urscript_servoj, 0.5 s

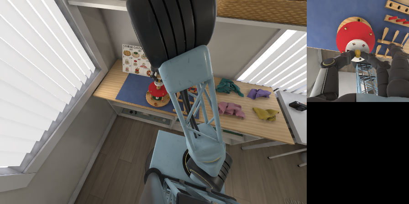R joints -64 32 -39 107 20 50 96, 581 328 270, 1 -7 -100, 16 -98 7, 14, tips 0 -20 175, 30 94 177, 0 17 178, -30 97 176. Torso joints 524. Base. Camera 5 221 899, 49 13 -86, 26 -96 0
servoj([-1.1185, 0.5521, -0.6855, 1.8714, 0.3546, 0.8814, 1.6816])
rq_move(232)
set_thumb([0.000, -0.020, 0.175])
set_index([0.030, 0.094, 0.177])
set_middle([0.000, 0.017, 0.178])
set_ring([-0.030, 0.097, 0.176])
set_torso([0.524])
set_base([0.000, 0.000, 0.0000])

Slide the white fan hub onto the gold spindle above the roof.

servoj([-1.1066, 0.5608, -0.6760, 1.8788, 0.3769, 0.8663, 1.6837])
rq_move(254)
set_thumb([0.000, -0.007, 0.170])
set_middle([0.000, -0.005, 0.169])
set_ring([-0.030, 0.096, 0.176])
set_base([0.000, 0.000, -0.0002])
